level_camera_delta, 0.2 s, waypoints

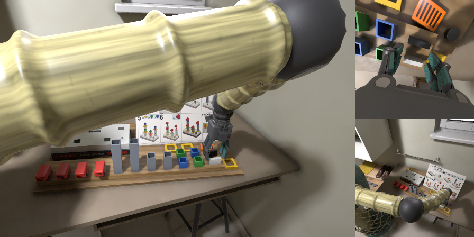R 186 559 688, 0 100 0, 98 0 18, 62. Camera 633, 3 51 86, 100 -6 0

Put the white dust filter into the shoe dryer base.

R500510499
